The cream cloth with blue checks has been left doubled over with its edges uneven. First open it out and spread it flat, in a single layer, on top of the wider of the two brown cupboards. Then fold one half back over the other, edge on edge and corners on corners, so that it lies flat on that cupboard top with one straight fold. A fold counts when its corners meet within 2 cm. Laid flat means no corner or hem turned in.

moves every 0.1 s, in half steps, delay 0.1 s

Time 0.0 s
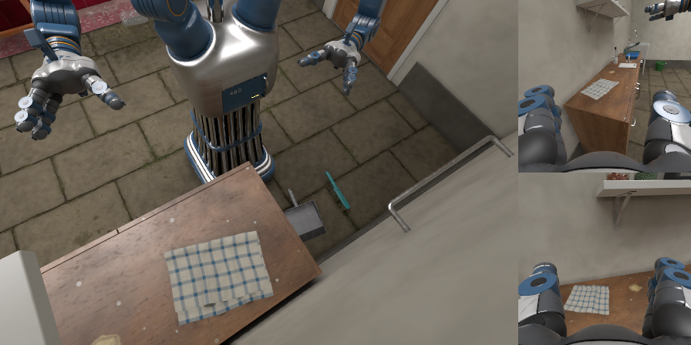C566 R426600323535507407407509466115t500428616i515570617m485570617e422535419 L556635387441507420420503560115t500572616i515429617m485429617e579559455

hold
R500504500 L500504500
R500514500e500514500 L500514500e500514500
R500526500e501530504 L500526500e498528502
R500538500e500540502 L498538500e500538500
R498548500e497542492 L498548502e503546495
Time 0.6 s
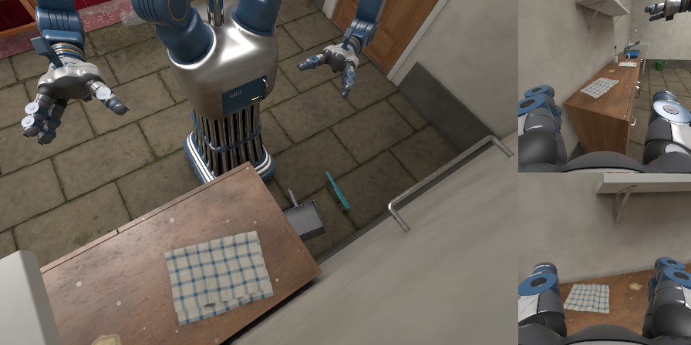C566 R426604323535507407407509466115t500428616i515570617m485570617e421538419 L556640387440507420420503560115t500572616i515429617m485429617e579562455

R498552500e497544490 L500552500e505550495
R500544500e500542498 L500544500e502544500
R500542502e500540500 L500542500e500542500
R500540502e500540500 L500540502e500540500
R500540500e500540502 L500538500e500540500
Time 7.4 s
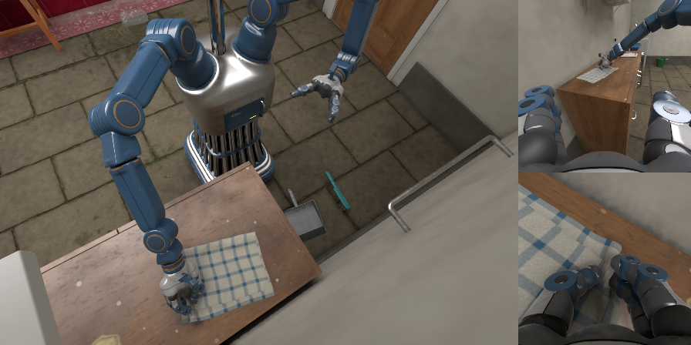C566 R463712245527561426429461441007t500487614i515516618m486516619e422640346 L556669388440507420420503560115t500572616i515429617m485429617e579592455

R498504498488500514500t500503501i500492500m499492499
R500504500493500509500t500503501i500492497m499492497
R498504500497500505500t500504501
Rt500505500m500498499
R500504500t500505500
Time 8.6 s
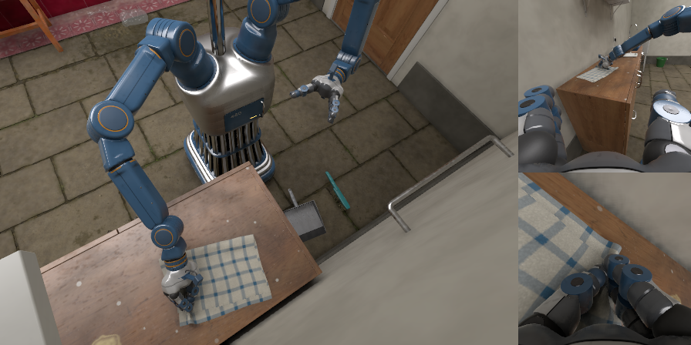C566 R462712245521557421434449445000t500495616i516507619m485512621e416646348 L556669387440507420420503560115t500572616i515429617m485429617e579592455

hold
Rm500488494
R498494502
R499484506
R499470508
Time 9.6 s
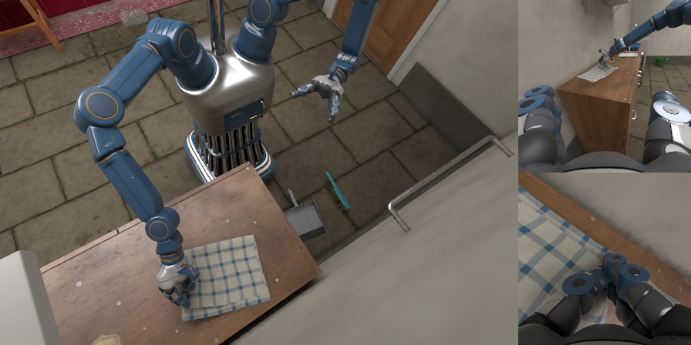C566 R461701248521557421434449445000t500498614i517505618m481509620e413637350 L556669387440507420420503560115t500572616i515429617m485429617e579592455

R498464510
R497474508
R499486504
hold
R500498500
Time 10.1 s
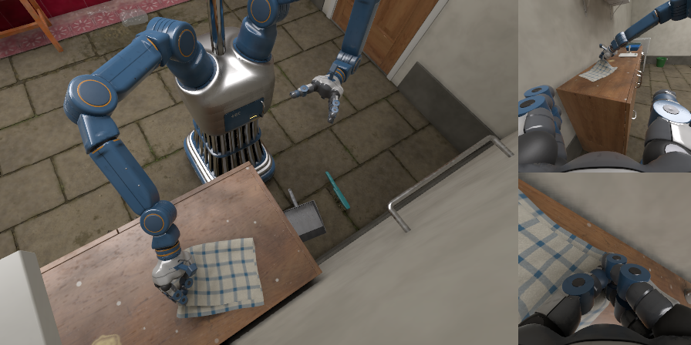C566 R460694250521557421434449445000t500498614i517505618m481509620e411630352 L556669387440507420420503560115t500572616i515429617m485429617e579592455

hold
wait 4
R503482508498492500500
R507464517496482503500
R507450523493474505500
R510440527493468505500
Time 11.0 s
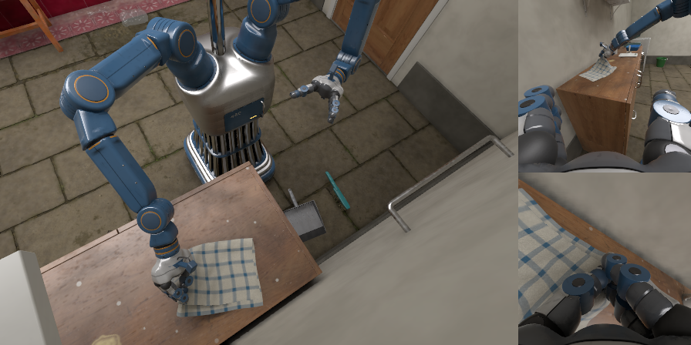C566 R461690251526557422438447442000t500498614i517505618m481509620e410626353 L556669387440507420420503560115t500572616i515429617m485429617e579592455

R512436529493466507500
R514436528493466507500
R514436528493466505500
R512434529493466505500
R513436530493466505500
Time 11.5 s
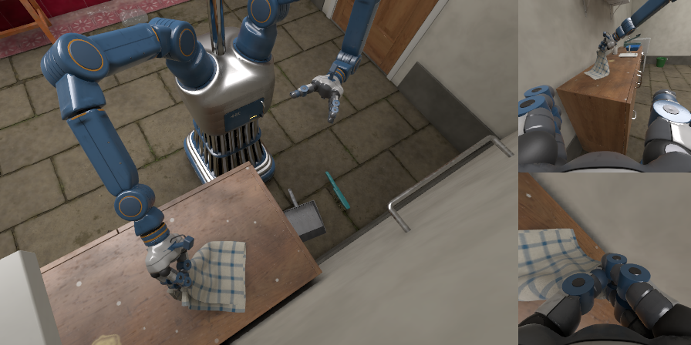C566 R465673259546553429462439430000t500498614i517505618m480508620e412608360 L556669387440507420420503560115t500572616i515429617m485429617e579592455

R513438530493466505500
R511440531491466507500
R511440533491466507500
R511444531493466505500
R510448529493466505500
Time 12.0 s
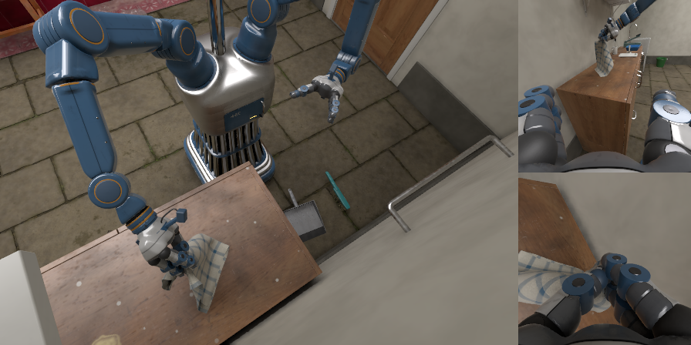C566 R468656268564551443489432427000t500498614i517505618m480508619e415597367 L556669387440507420420503560115t500572616i515429617m485429617e579592455

R510452529493466507500
R511452531493466507500
R511452533493466505500
R511452533493466505500
R511454533493466505500
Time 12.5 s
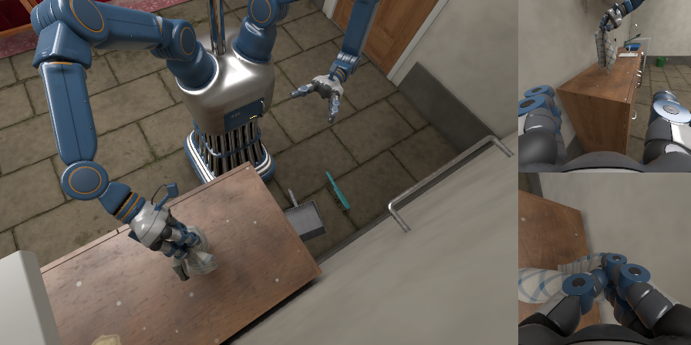C566 R471642276577552462517427433000t500498614i517505618m480508619e416593370 L556669387440507420420503560115t500572616i515429617m485429617e579592455

R511454533491466505500
R511452533491468505500
R511452533493468505500
R513452532493466507500
R513454532493466507500
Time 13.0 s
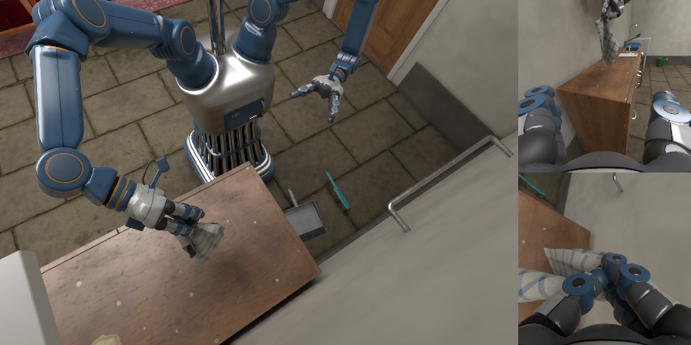C566 R473629285582554483540424449000t500498614i517505618m480507619e418592371 L556669387440507420420503560115t500572616i515429617m485429617e579592455

R510462527495472505500
R507470521496478503500
R504484512498488500500
R501494504498496500500
hold
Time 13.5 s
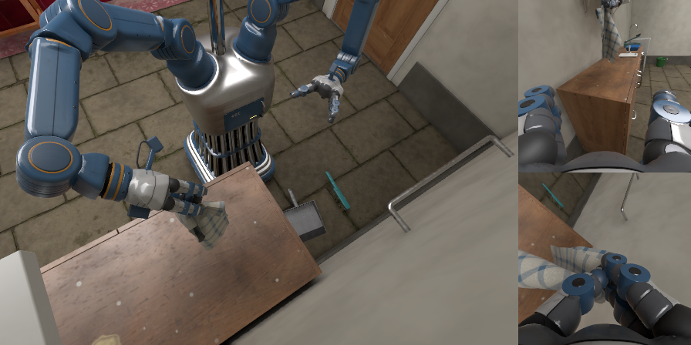C566 R476620292582557499553424463000t500498614i517505618m480507619e421593368 L556669387440507420420503560115t500572616i515429617m485429617e579592455

hold
hold
hold
hold
hold
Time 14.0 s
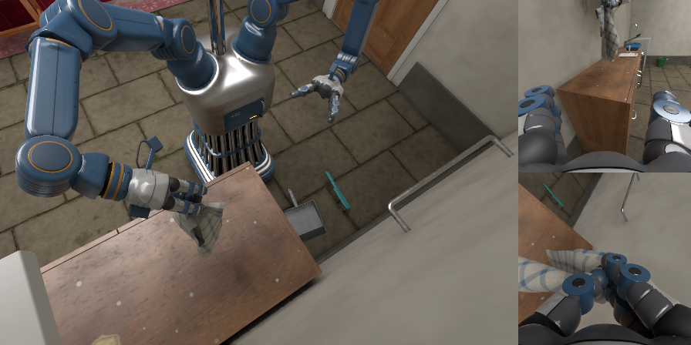C566 R476620292582557500553424464000t500498614i517505618m480507619e421593368 L556669387440507420420503560115t500572616i515429617m485429617e579592455

hold
hold
hold
hold
hold
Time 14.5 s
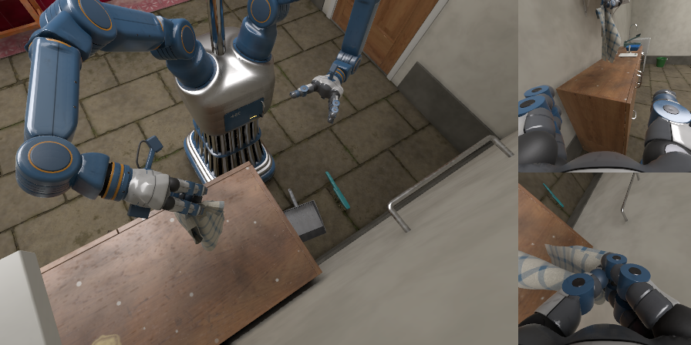C566 R476620292582557500553424464000t500498614i517505618m480507619e421593368 L556669387440507420420503560115t500572616i515429617m485429617e579592455

hold
hold
hold
hold
hold
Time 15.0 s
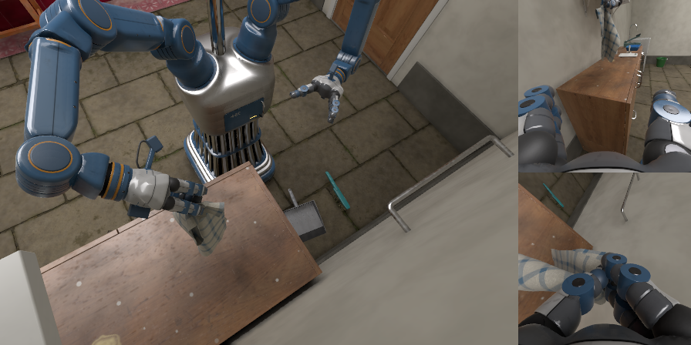C566 R476620292582557500553424464000t500498614i517505618m480507619e421593368 L556669387440507420420503560115t500572616i515429617m485429617e579592455

hold
hold
hold
hold
hold
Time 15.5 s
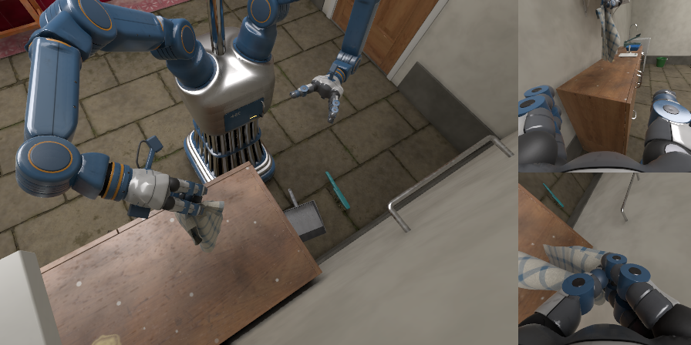C566 R476620292582557500553424464000t500498614i517505618m480507619e421593368 L556669387440507420420503560115t500572616i515429617m485429617e579592455

hold
hold
hold
hold
hold
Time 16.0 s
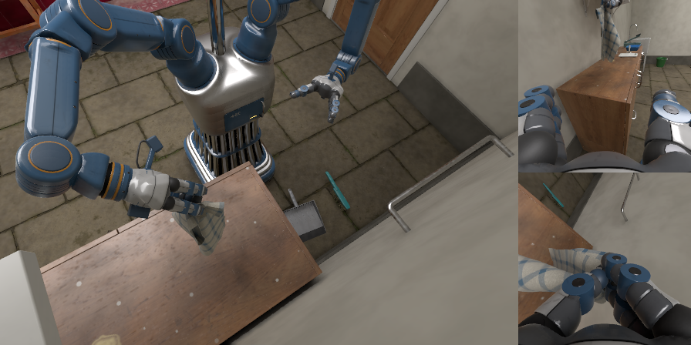C566 R476620292582557500553424464000t500498614i517505618m480507619e421593368 L556669387440507420420503560115t500572616i515429617m485429617e579592455

hold
hold
hold
hold
hold
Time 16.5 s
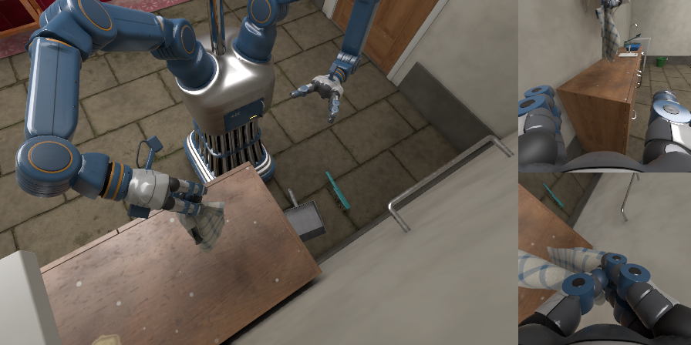C566 R476620292582557500553424464000t500498614i517505618m480507619e421593368 L556669387440507420420503560115t500572616i515429617m485429617e579592455

hold
hold
hold
L485500480502500500500t500497500i500505500m500505500
L468500458504500497500t500490500i500510500m500510500
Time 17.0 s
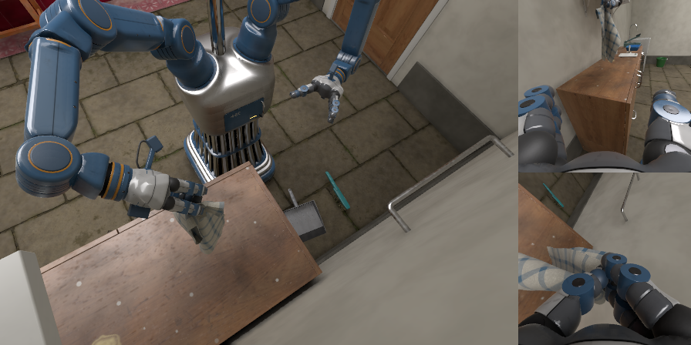C566 R476620292582557500553424464000t500498614i517505618m480507619e421593368 L555669387441507420420503560115t500572616i515429617m485429617e579592455

L451502441505500495500t500488500i500512500m500512500
L441502430507500495500t500489499i500511499m500511499
L439502426507500495500t500490499i500511499m500511499
L439502426507500495500t500489500i500511500m500511500
L438502424509498495500t500488500i500512500m500512500
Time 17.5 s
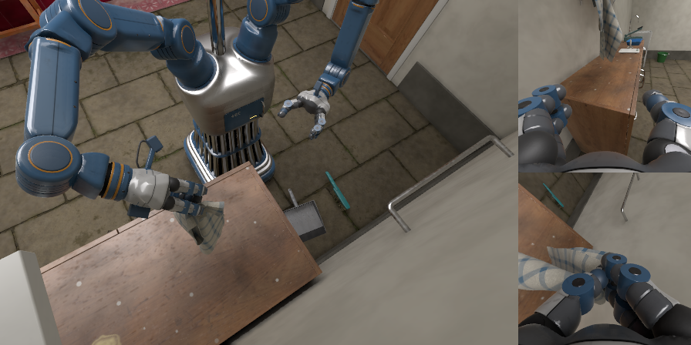C566 R476620292582557499553424464000t500498614i517505618m480507619e421593368 L541670368440514421420503561089t500557616i515446617m485446617e575592445

L438502424509498495500t500488500i500512500m500512500
L438502424507500495500t500488500i500512500m500512500
L440502424507500495500t500488500i500512500m500512500
L440502424507498495500t500488500i500512500m500512500
L438500424507498495500t500488500i500512500m500512500
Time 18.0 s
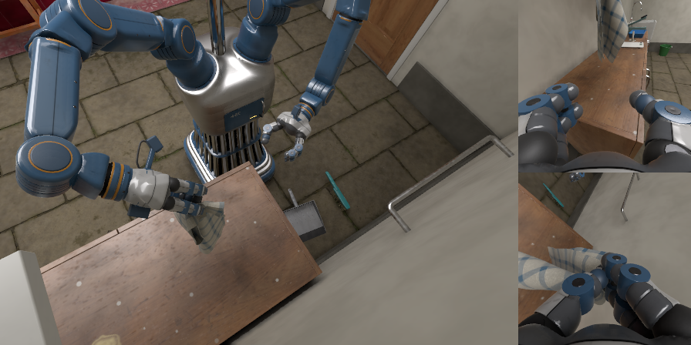C566 R476620292582557499553424464000t500498614i517505618m480507619e421593368 L524671347441523423421501561057t500541616i515461617m485461617e567593431

L438502424507498495500t500497499i500502499m500502499
L439502426507500495500t500491497i500507498m500507498
L443504428507500495500t500496500i500504500m500504500
L445504431508498497500t500493498i500505499m500505499
L450506437506498497500t500501501i500500501m500500501
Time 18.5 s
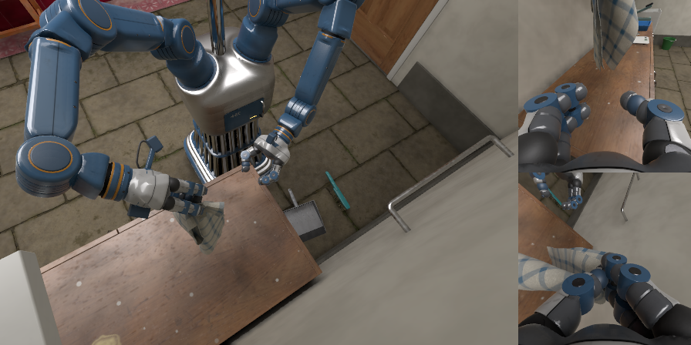C566 R476620292582557499553424464000t500498614i517505618m480507619e421593368 L507672326442531424421500561037t500530615i515471617m485471617e557597417

L457508442t500498500i500502500m500502500
L465508453502500498500t500493498i500507498m500507498
L474506463502500498500t500499500i500501500m500501500
L485502480t500495499i500505499m500505499
Lt500504502i500497501m500497501
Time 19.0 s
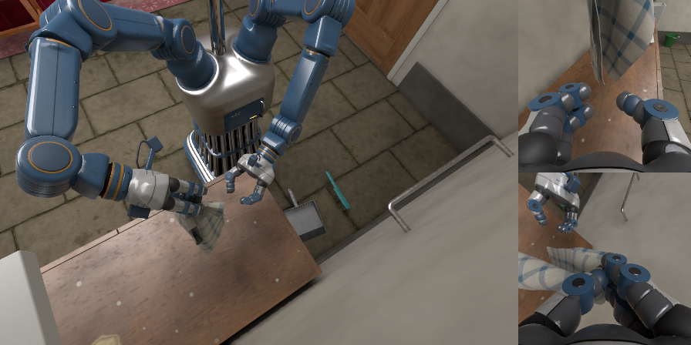C566 R476620292582557500553424464000t500498614i517505618m480507619e421593368 L497674313443534425421500561029t500526614i515474616m485474616e549603408

hold
Li500497501m500497501
hold
hold
L493500493493500505500
L484502486485500510500
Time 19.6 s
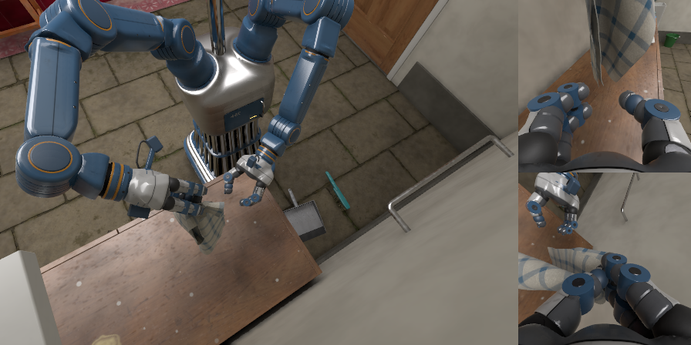C566 R476620292582557500553424464000t500498614i517505618m480507619e421593368 L497674313443534425420500561034t500529616i515472617m485472617e548604407

L475506481480500515500
L470504476477500520500
L472504478478498517500
L479504481484498513500
L484502486491500507500
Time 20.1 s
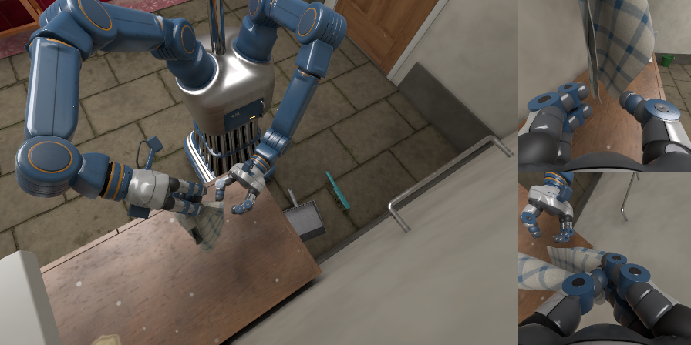C566 R476620292582557500553424464000t500498614i517505618m480507619e421593368 L491675307440512421420500560034t500529616i515472617m485472617e546614400

L486500490
L487498492
L487500496
L486498500
L486498504
